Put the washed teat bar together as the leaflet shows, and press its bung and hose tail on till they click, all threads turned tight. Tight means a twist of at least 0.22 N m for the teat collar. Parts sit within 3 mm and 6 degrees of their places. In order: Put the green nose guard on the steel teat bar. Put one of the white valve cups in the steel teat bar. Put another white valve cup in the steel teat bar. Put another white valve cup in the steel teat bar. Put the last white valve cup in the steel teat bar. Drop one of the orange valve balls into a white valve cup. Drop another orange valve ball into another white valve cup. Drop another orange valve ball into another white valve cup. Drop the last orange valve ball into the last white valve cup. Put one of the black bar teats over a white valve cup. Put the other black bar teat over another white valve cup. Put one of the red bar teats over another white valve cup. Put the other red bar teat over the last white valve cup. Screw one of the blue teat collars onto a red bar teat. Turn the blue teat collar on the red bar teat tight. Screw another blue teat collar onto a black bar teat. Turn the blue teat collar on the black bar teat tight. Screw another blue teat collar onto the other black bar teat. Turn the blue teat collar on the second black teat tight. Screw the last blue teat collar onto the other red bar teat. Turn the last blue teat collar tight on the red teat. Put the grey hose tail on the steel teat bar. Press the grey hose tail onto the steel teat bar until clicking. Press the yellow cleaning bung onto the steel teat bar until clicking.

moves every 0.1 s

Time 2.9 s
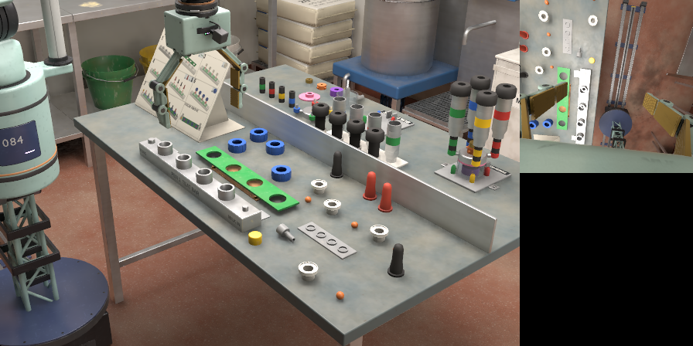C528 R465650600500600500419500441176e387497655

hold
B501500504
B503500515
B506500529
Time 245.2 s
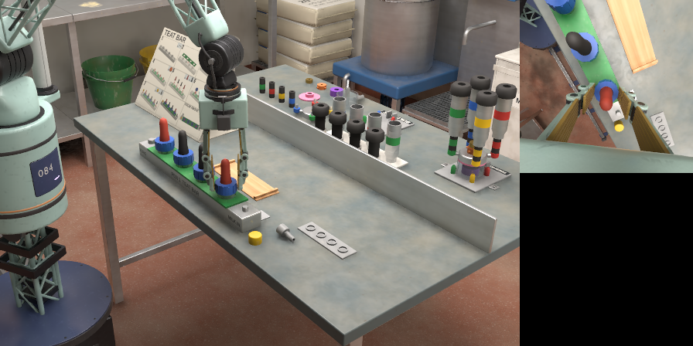C528 R475711635500600500599500513060e411532665

R500500500500467500500
R500500500500482500500
hold
R500500500500500500500
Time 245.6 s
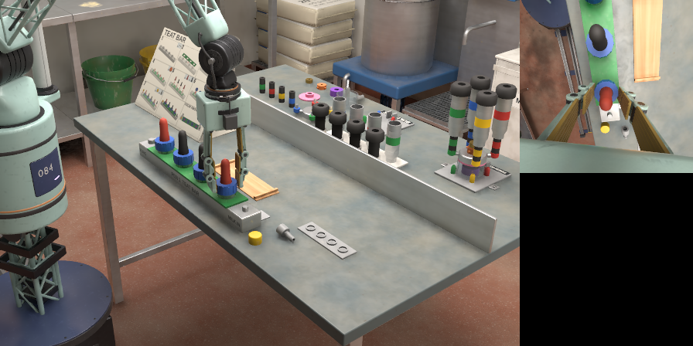C528 R475711635500600500593500537060e411532665

R500500500500500500489
hold
hold
hold
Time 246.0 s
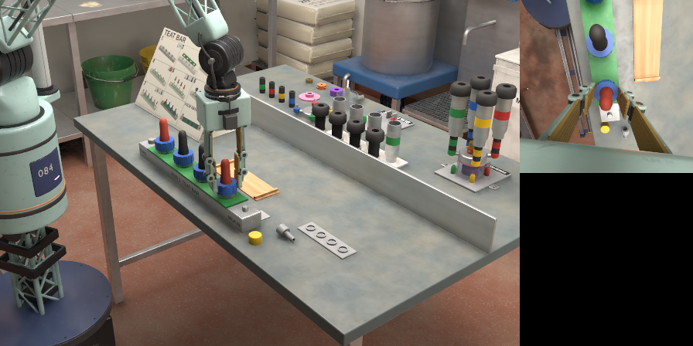C528 R475711635500600500593500537054e411532665

hold
hold
R500500500500507500500
R500500500500523500500
R500500500500536500500
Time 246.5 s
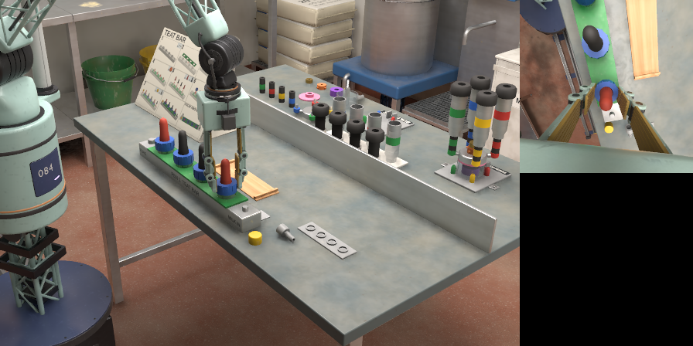C528 R475711635500600500598500522054e411532665

R500500500500540500500
R500500500500540500500
R500500500500541500500
R500500500500541500500
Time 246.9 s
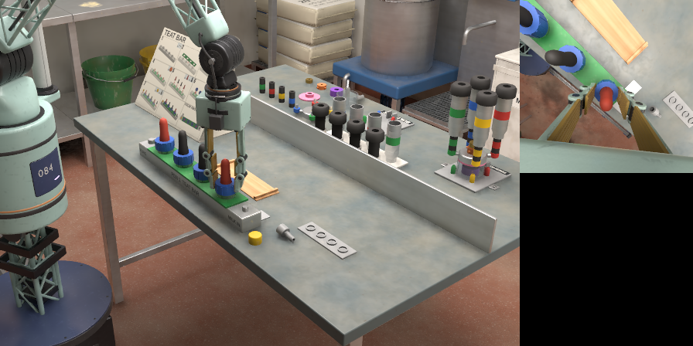C528 R475711635500600500593500462054e411532665

R500500500500541500500
R500500500500541500500
R500500500500540500500
R500500500500540500500
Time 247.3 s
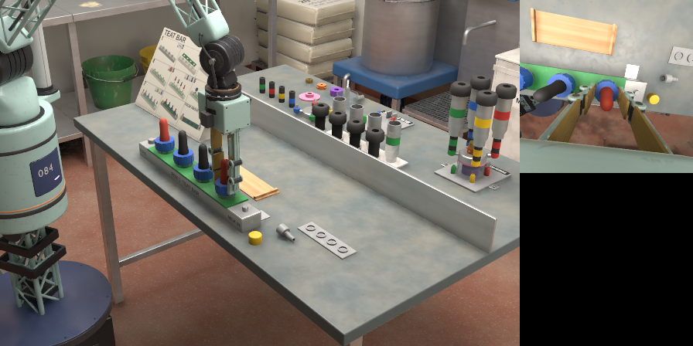C528 R475711635500600500554500416054e411532665

R500500500500541500500
R500500500500541500500
R500500500500541500500
R499500500500541500500
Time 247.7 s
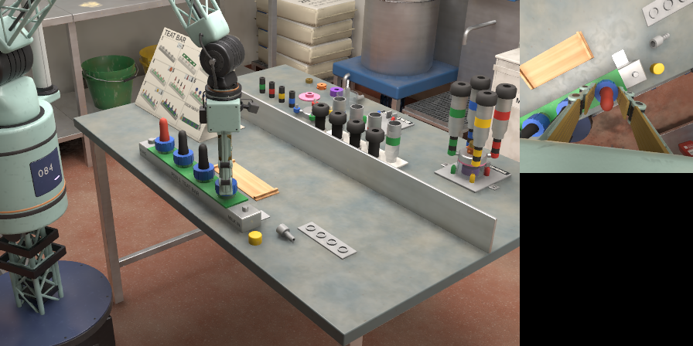C528 R475711635500600500495500400054e411532665

R499500500500540500500
R500500500500540500500
R500500500500541500500
R500500500500541499500
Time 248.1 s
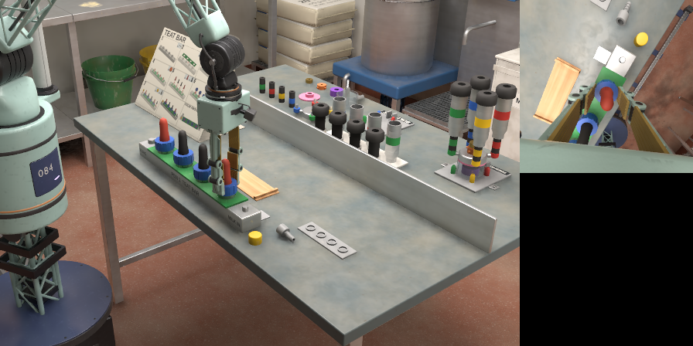C528 R475712635500600500438500421054e411533665

R500500500500541500500
R500500500500541500500
R500500500500541500500
R500500500500541500500
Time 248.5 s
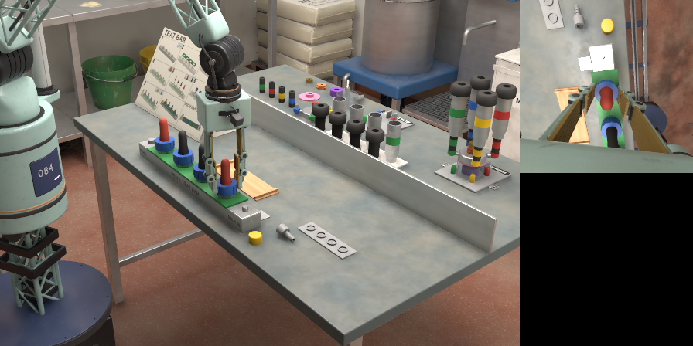C528 R475712635500600500404500472054e411533665

R500500500500541500500
R500500500500541500500
R500500500500541500500
R500500500500540500500
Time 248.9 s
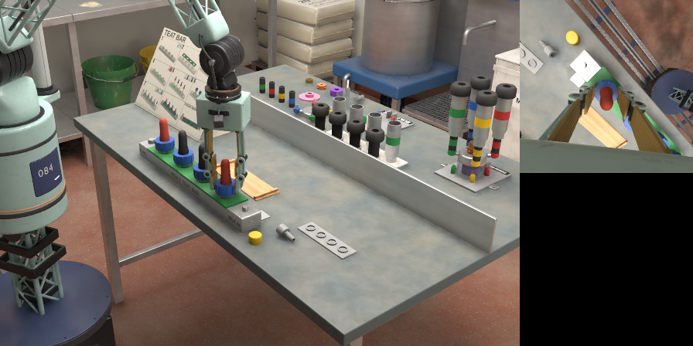C528 R475712635500600500405500533054e411533665

R500500500500533500500
R500500500500524500500
R500500500500517500500
R500500500500512500500
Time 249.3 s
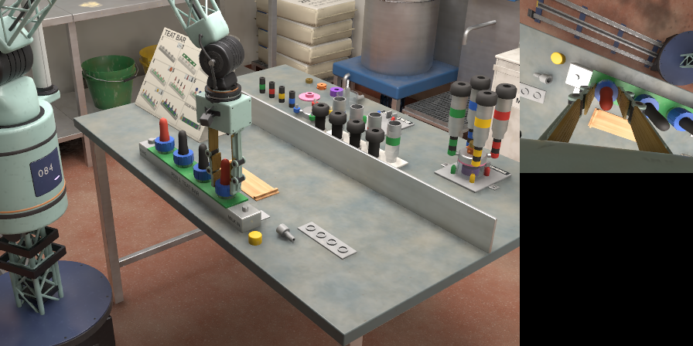C528 R475712635500600500425500566054e411533665

R500500500500507500500
R500500500500505500500
hold
hold
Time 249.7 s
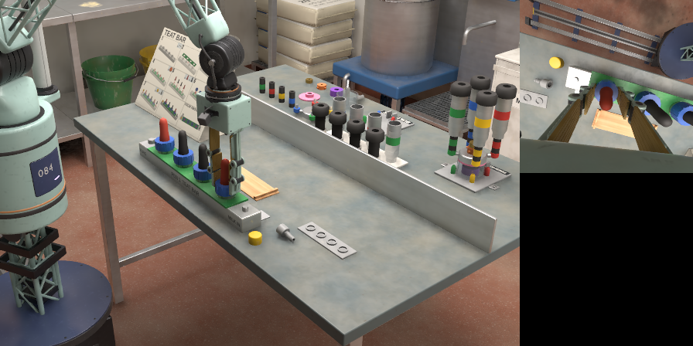C528 R475712635500600500429500571054e411533665

R500500500500502500513
hold
hold
hold
hold
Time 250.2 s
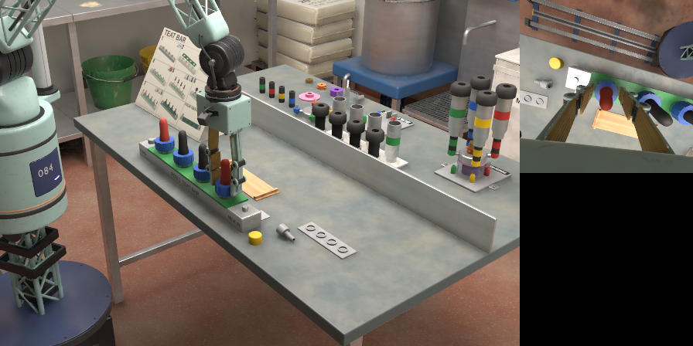C528 R475712635500600500430500572068e411533665

hold
R500494500
R500486500500499500500
R500469500501492501500
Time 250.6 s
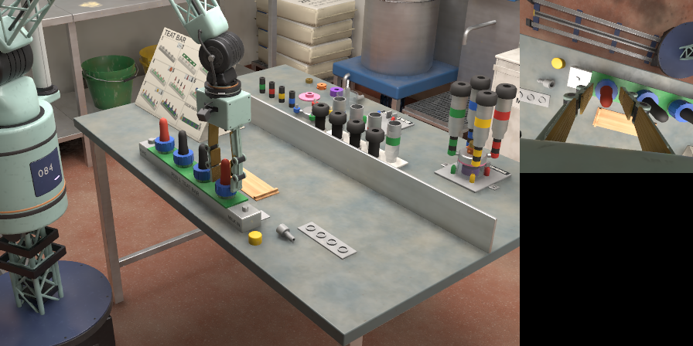C528 R475708635500600500429500571068e410531665

R502454498503485502500
R506442495506479504500
R511442490508475505475
R519460484509476505500
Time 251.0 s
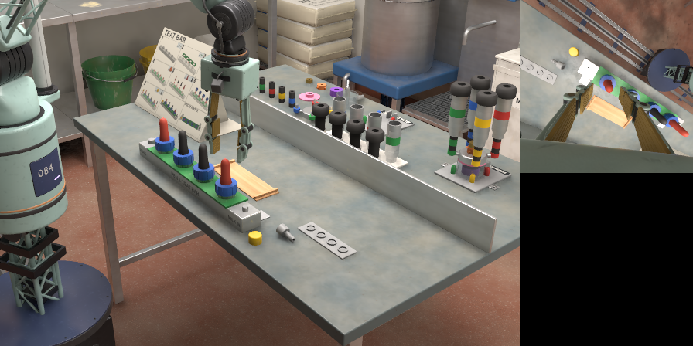C528 R478684632494600507411491544064e402525667

R525479479510478505500
R528502477511480505500
R527514476512480505500
R526520477513480504500
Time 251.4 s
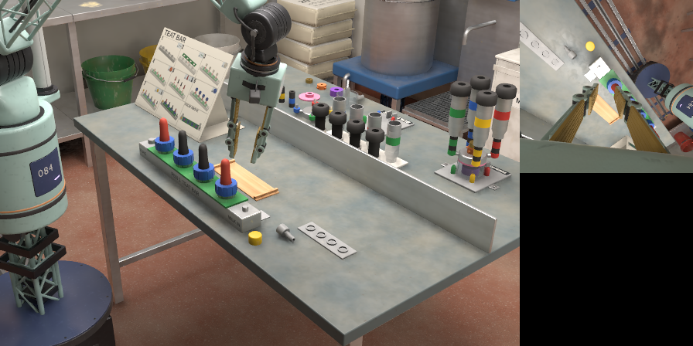C528 R490684623483596520403480513043e413539656

R526521478513481502500
R525520478513482501500
R525519478512482500500
R525520479512482498500
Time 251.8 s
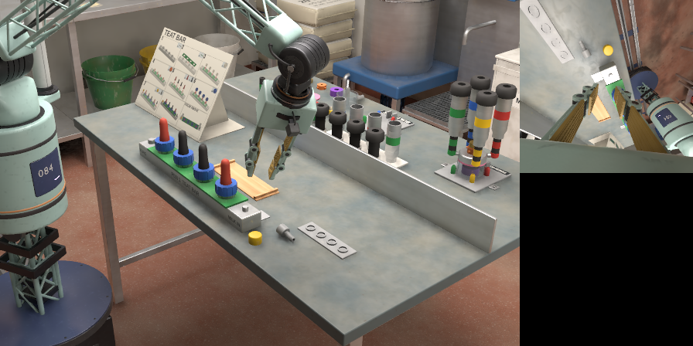C528 R500692614473591532404478482043e429563643

R524519480512483497500
R522520481511484496500
R521523482511485496500
R518525485510486496500
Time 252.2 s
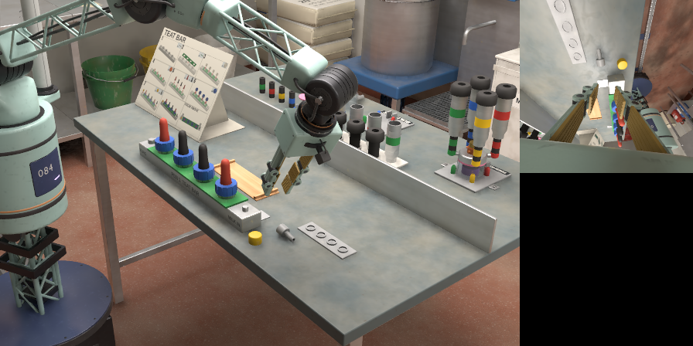C528 R510700606469587539410487457043e439589633

R515529487509487496500
R511530491509488496500
R509532492508490496500
R505533495507492498500
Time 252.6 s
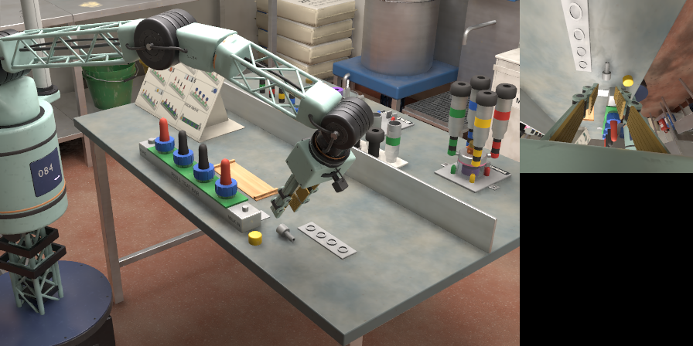C528 R514712602466583544419498442043e445614627

R502528498505495499500
R500519500
R499508500
R500503500
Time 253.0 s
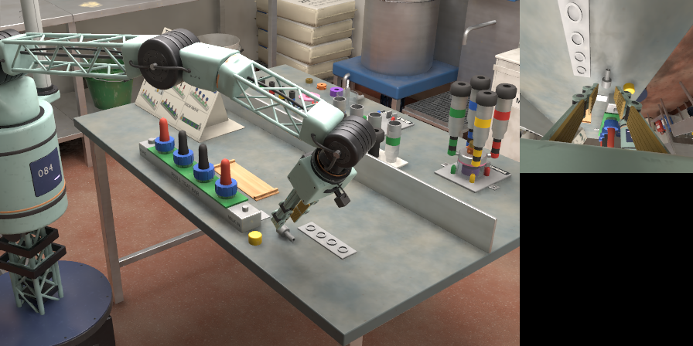C528 R515719602465582546420500439043e447625625

hold
hold
R500505500
R500511500
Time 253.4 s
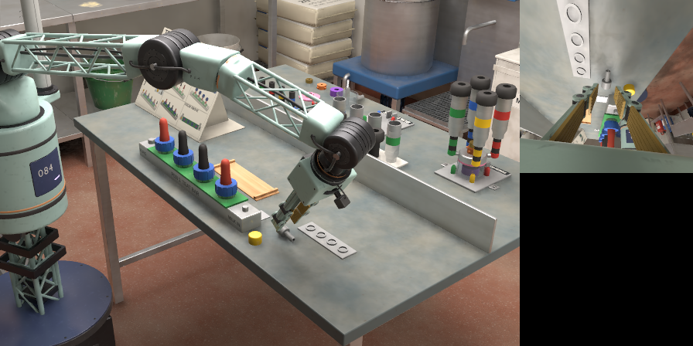C528 R514720602465582546420500440043e447625625

R501519500
R501521500500501500500
R500517500
R499509500
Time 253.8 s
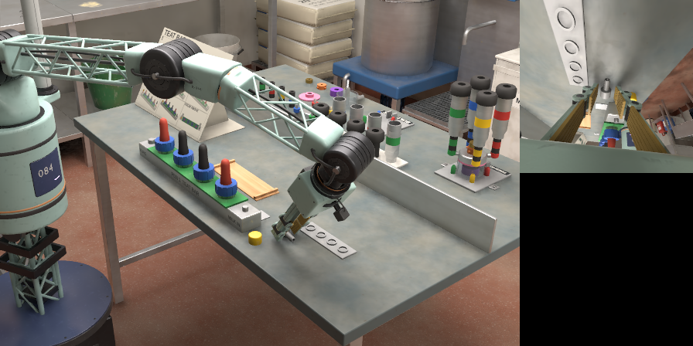C528 R515727602465582546420500440043e447631624

hold
hold
hold
R501500500500500500474
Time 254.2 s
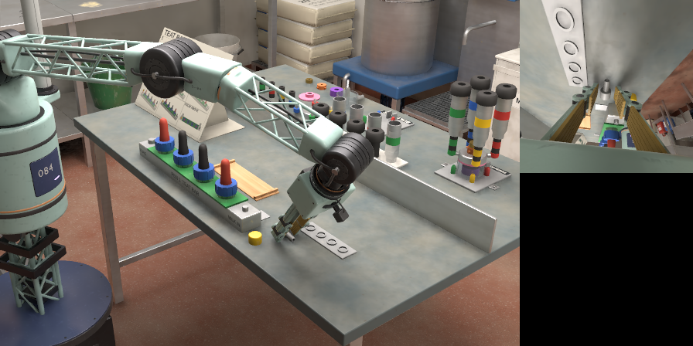C528 R515728602465582546420500440043e447630624

hold
hold
hold
hold
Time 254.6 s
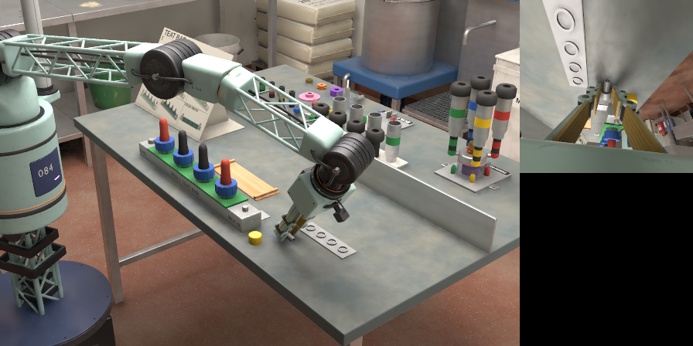C528 R515728602465582546420500440026e447631624

hold
hold
hold
R500496500499501500500
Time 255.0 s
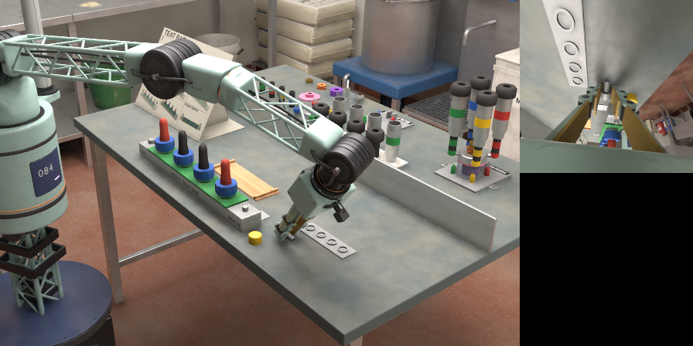C528 R515728602465582546420500440026e447631624

R499490500497502502500
R498483501491507507500
R497480503484513514500
R493478506477517519500
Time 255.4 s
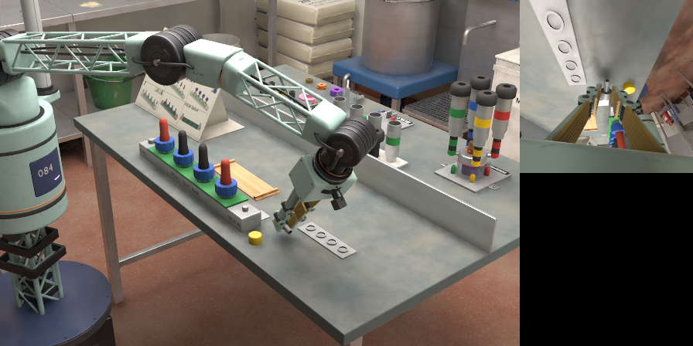C528 R513721602461583538413480455026e448624628

R490481509473520522500
R488482510470521522500
R488486510469520521500
R488487511467519519500
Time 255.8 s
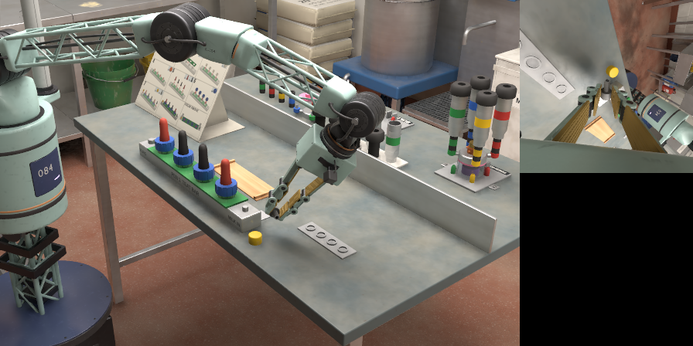C528 R508714606445581517417444500026e452614640

R487490512466518518500
R487490512465517516500
R486491512464517514500
R486491512463515512500
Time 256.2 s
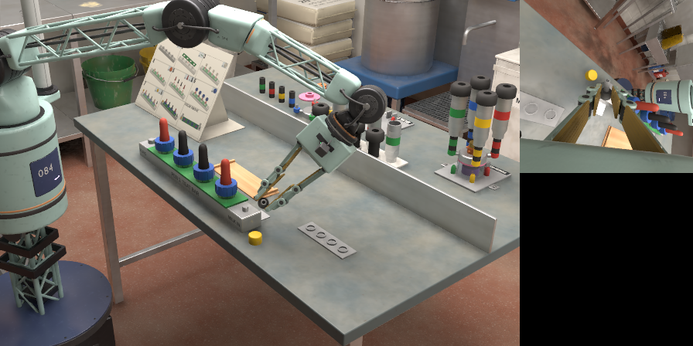C528 R502710611430571495437442551026e457609654

R486492513462513511500
R485493514461511509500
R484494514461509508500
R485497514465506506500
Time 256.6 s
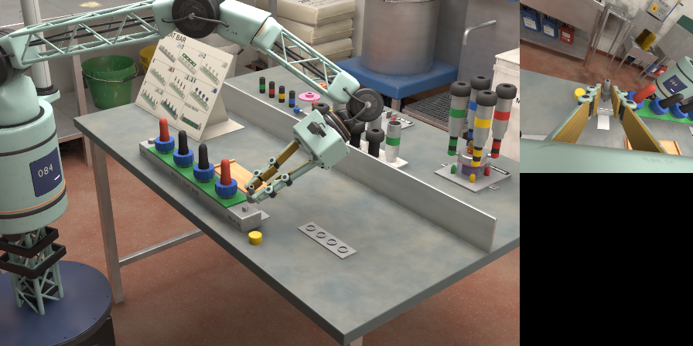C528 R495707617421553471453475585026e461608667

R487502512471504504500
R490507508478502503500
R495511505485501502500
R498512503492501501500
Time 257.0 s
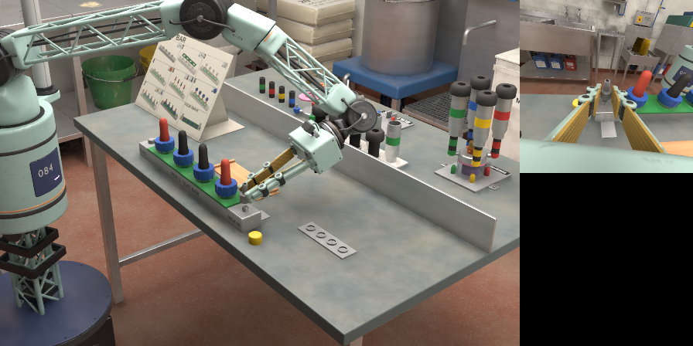C528 R492711620418540459455500590026e465611676

R499511501
R500507500
R500504500
hold
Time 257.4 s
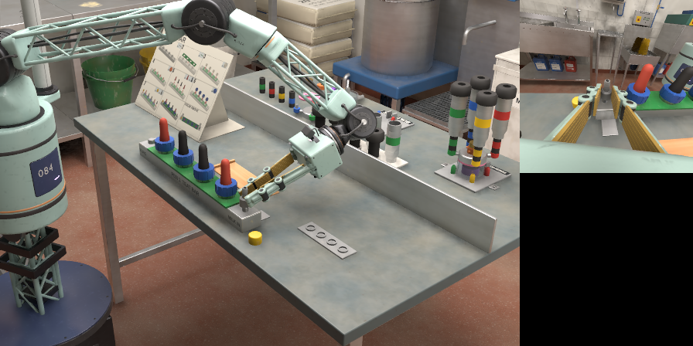C528 R492713620418540459456500590026e465614676

hold
R501500500
hold
hold
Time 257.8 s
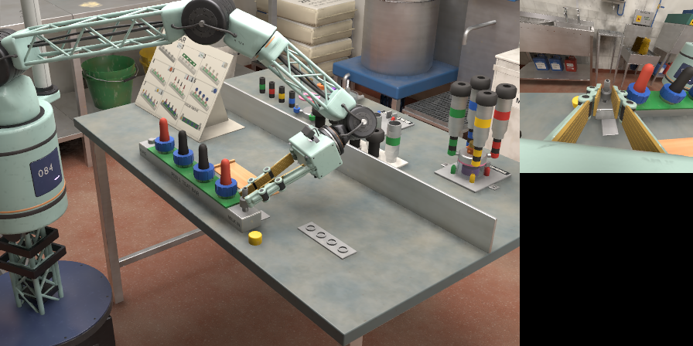C528 R492713620418540459456500590026e465614676

R499502500
R500505500
R500506500
R500506500
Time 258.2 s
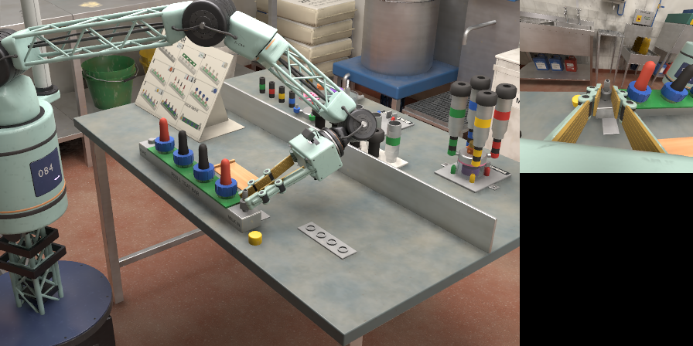C528 R492715620418540459456501590026e466615676

R499505500
hold
hold
R499500500501500500516
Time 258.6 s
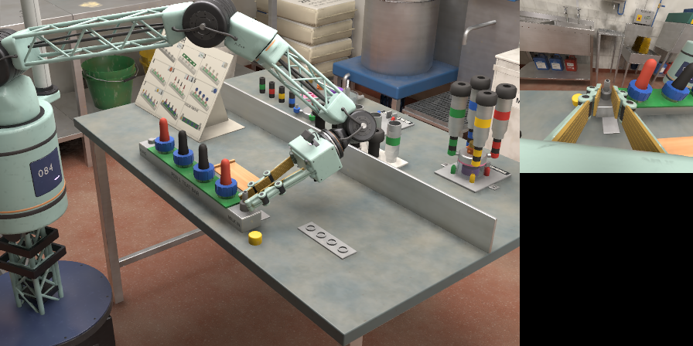C528 R492716620418540459456501590026e466616676

hold
hold
hold
hold
R501498500
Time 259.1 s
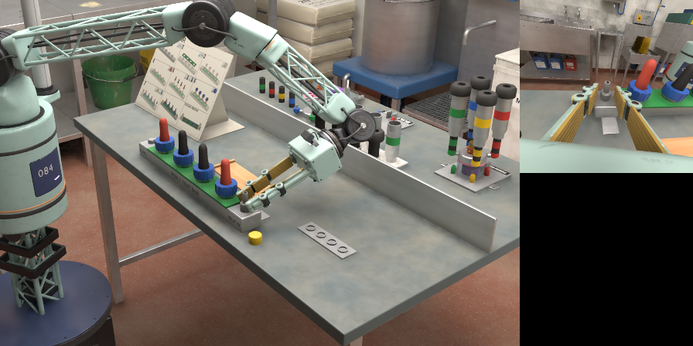C528 R492716620418540459456500590042e466616676

R500494500500500500474
R500493500
hold
hold
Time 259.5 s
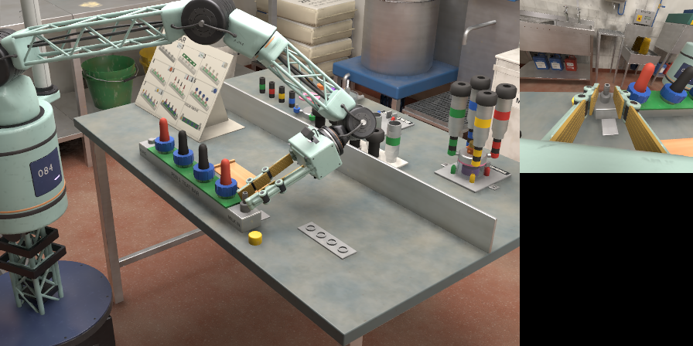C528 R492714620418541459456500590032e465614676

hold
R500499500
hold
hold
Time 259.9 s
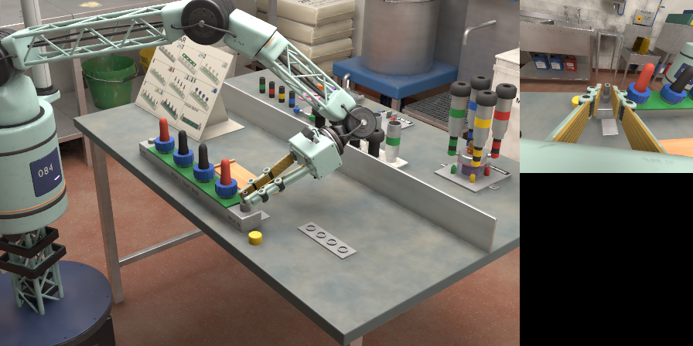C528 R492714620418540459456500590025e465614676

hold
R500501500
R500503500
R500505501
R500506501
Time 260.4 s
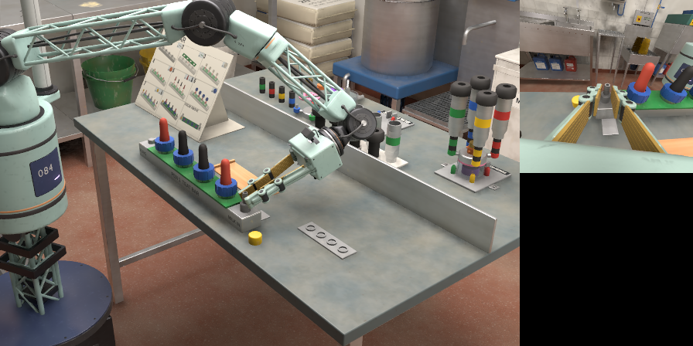C528 R492714620418540459456500590025e466615676

R500508500500500500500
R499510500
R499511500
R499512500
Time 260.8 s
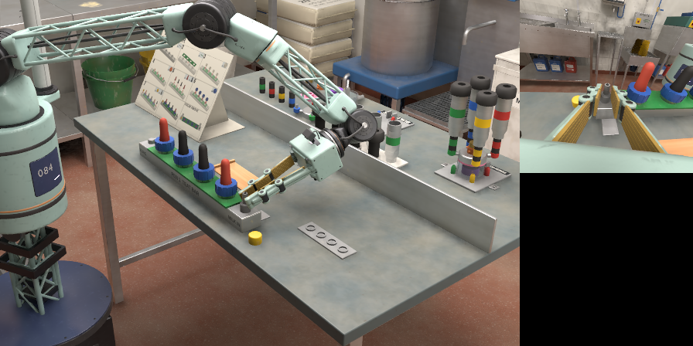C528 R492714620417538459456500590025e466617676

hold
hold
R499507500
R499503500
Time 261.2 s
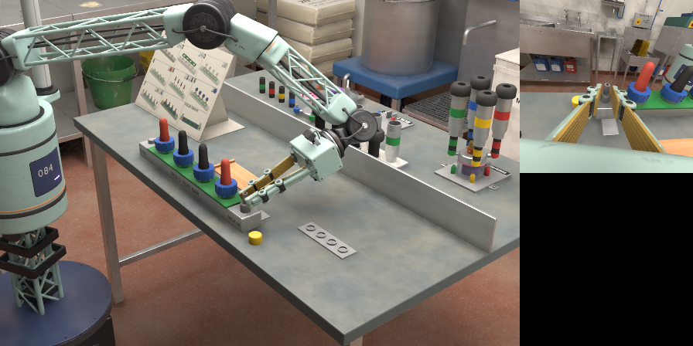C528 R492715620417538459456500590025e466617676

R499501500
R499500501
R499499501
hold
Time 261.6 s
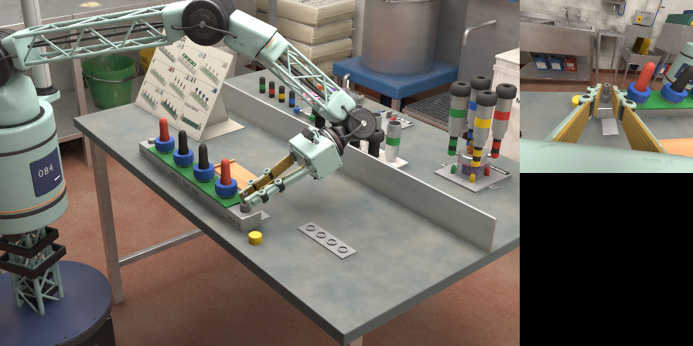C528 R492714620418540459455500590024e466615676

hold
R500500500
hold
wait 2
R500500500500500500517
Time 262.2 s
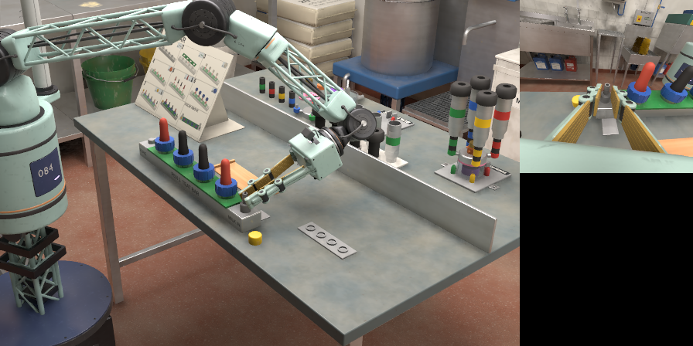C528 R492714620418540459456500590024e466615676

hold
hold
hold
hold
hold
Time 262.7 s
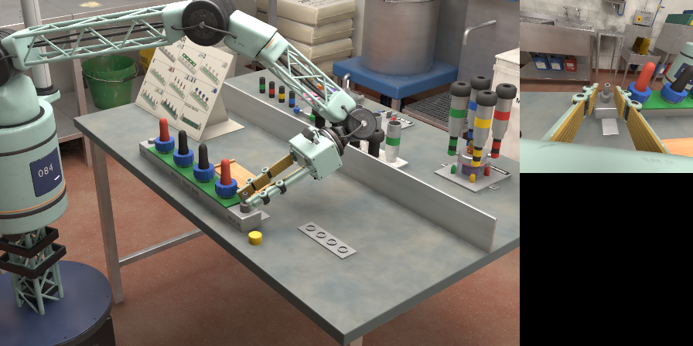C528 R492714620418540459456500590042e466615676

R500494501501499500500
R499488501504499499506
R500482499513496495500
R501480495521493492500
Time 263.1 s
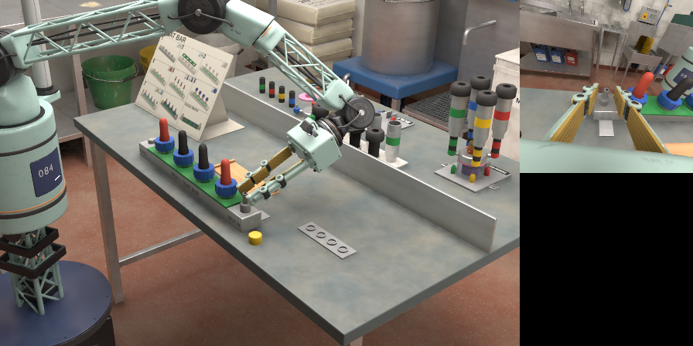C528 R492709619421547461451490587045e463607676

R501478494525491489500
R502483490527489486500
R501486485528488484500
R502490481529486483500
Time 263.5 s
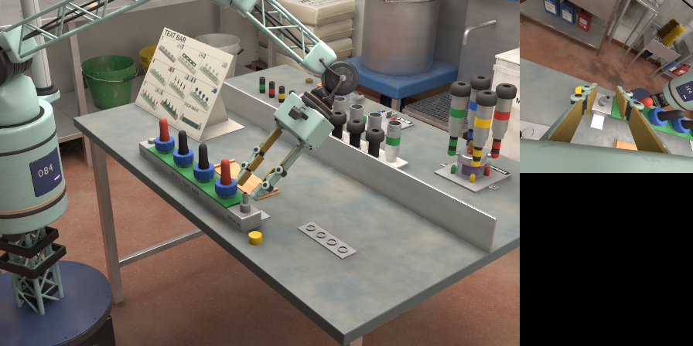C528 R492702614438573472433470568048e451581669

R503497477529484480500
R503503474527482477500
R502510475523481476500
R503514477519480476500
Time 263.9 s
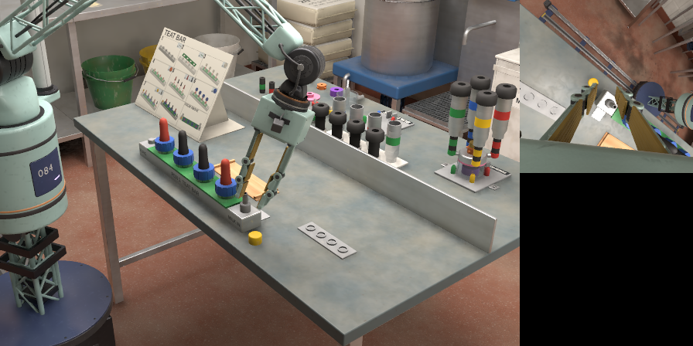C528 R493705604468594490410474535048e434561656

R503520481514480477500
R502527485511479478500
R501530490507483482500
R500528494504489487500
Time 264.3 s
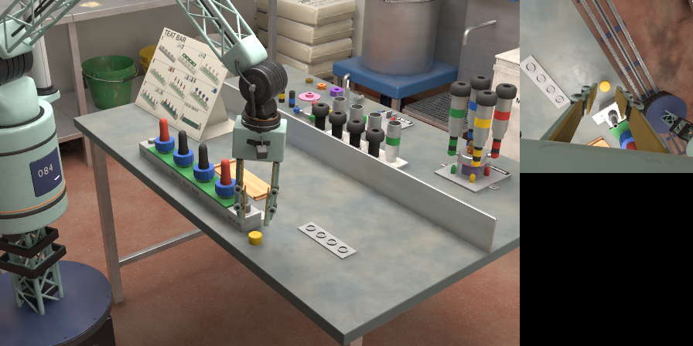C528 R494716599496600499400496506048e423553646

R500521498502494493500
R500514500
R500507500
hold
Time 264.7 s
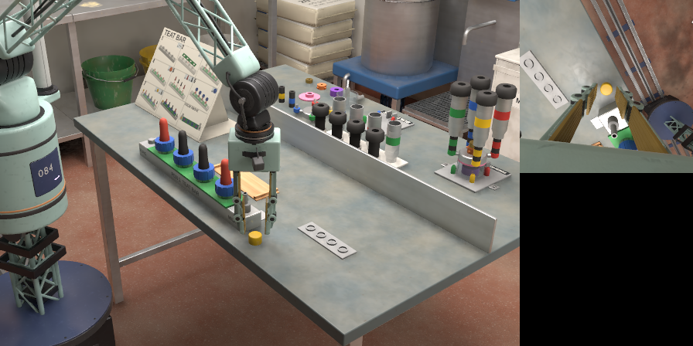C528 R494721598500600500400500503048e422555643

hold
hold
R500504501
R500509501
R500514501
